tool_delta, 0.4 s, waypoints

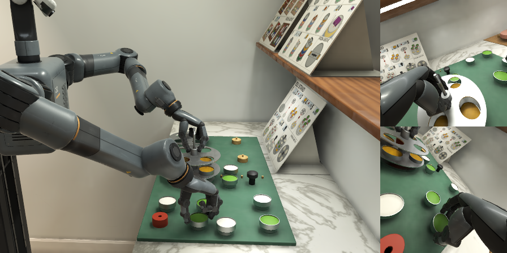R 22 512 834, 0 100 0, 87 0 49, 48, tips 17 14 124, 26 78 125, 6 78 125, -13 40 67. L 12 438 1130, 6 95 -31, -100 5 -4, 18, tips 16 -29 123, 25 -65 125, 6 -61 124, -14 -43 56. Base. Camera 561, 0 31 95, 100 0 0

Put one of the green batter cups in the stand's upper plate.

R501500506500500500482t501515498i499492500m500493499r500500498 L494486466502495490525t500513500i501486500m500483500r500501505 B500500500
